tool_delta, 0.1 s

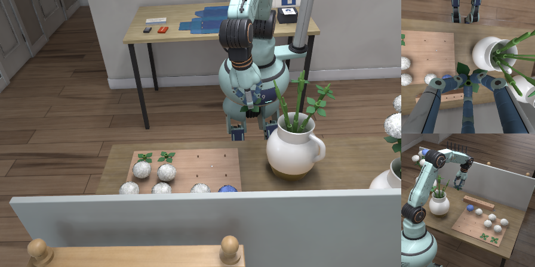R 121 590 886, 19 97 17, 86 -8 -51, 9, tips 0 -11 146, 11 6 146, -13 7 146. Base. Camera 930, -4 63 78, 100 6 0

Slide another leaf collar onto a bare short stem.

R505541469497505493491t500516491i483491490m520489488
